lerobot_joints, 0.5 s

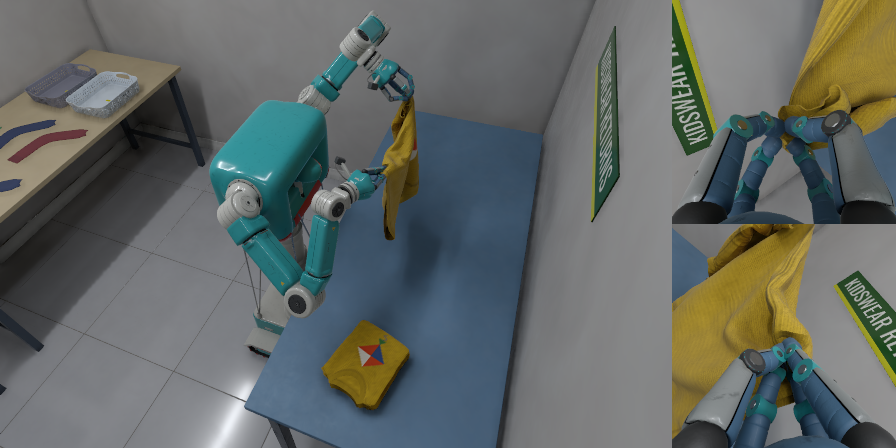R joints 50 30 -5 132 71 -70 94, 400 -61 540, 39 91 -11, 92 -38 14, 0, tips 0 -2 124, 6 0 128, 0 10 129, -6 0 128. L joints 130 68 -68 116 -88 94 -58, 403 169 648, 79 0 -62, -44 -70 -56, 5, tips 0 10 119, 6 0 119, 0 -9 119, -7 0 119. Torso joints 538. Base. Camera 658 -967 1383, -27 60 -75, 93 37 -4
{"right_j1.pos": 49.6, "right_j2.pos": 29.8, "right_j3.pos": -5.4, "right_j4.pos": 132.0, "right_j5.pos": 71.0, "right_j6.pos": -69.6, "right_j7.pos": 94.0, "right_grip.pos": 0, "right_thumb_x.pos": 0.0, "right_thumb_y.pos": -1.8, "right_thumb_z.pos": 123.5, "right_index_x.pos": 6.2, "right_index_y.pos": 0.0, "right_index_z.pos": 127.8, "right_middle_x.pos": 0.0, "right_middle_y.pos": 9.8, "right_middle_z.pos": 129.0, "right_ring_x.pos": -5.5, "right_ring_y.pos": 0.0, "right_ring_z.pos": 127.6, "left_j1.pos": 130.3, "left_j2.pos": 68.1, "left_j3.pos": -68.2, "left_j4.pos": 116.0, "left_j5.pos": -87.8, "left_j6.pos": 94.4, "left_j7.pos": -57.8, "left_grip.pos": 4, "left_thumb_x.pos": 0.0, "left_thumb_y.pos": 9.6, "left_thumb_z.pos": 119.0, "left_index_x.pos": 6.4, "left_index_y.pos": 0.0, "left_index_z.pos": 118.6, "left_middle_x.pos": 0.0, "left_middle_y.pos": -8.8, "left_middle_z.pos": 118.7, "left_ring_x.pos": -7.4, "left_ring_y.pos": 0.0, "left_ring_z.pos": 119.1, "t1.pos": 537.9, "forward.pos": 0.0, "left.pos": 0.0, "turn_left.pos": 0.0}

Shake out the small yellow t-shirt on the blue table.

{"right_j1.pos": 52.5, "right_j2.pos": 28.3, "right_j3.pos": -4.3, "right_j4.pos": 132.2, "right_j5.pos": 69.4, "right_j6.pos": -77.0, "right_j7.pos": 116.7, "right_grip.pos": 0, "right_thumb_x.pos": 0.0, "right_thumb_y.pos": 27.9, "right_thumb_z.pos": 96.6, "right_index_x.pos": -45.3, "right_index_y.pos": 0.0, "right_index_z.pos": 76.2, "right_middle_x.pos": 0.0, "right_middle_y.pos": -45.7, "right_middle_z.pos": 75.8, "right_ring_x.pos": 45.3, "right_ring_y.pos": 0.0, "right_ring_z.pos": 75.8, "left_j1.pos": 130.0, "left_j2.pos": 68.0, "left_j3.pos": -68.2, "left_j4.pos": 115.7, "left_j5.pos": -86.3, "left_j6.pos": 94.9, "left_j7.pos": -58.3, "left_grip.pos": 0, "left_thumb_x.pos": 0.0, "left_thumb_y.pos": -11.0, "left_thumb_z.pos": 103.1, "left_index_x.pos": -22.2, "left_index_y.pos": 0.0, "left_index_z.pos": 91.7, "left_middle_x.pos": 0.0, "left_middle_y.pos": 21.2, "left_middle_z.pos": 92.4, "left_ring_x.pos": 22.8, "left_ring_y.pos": 0.0, "left_ring_z.pos": 90.4, "t1.pos": 537.6, "forward.pos": 0.1, "left.pos": 0.0, "turn_left.pos": 0.0}
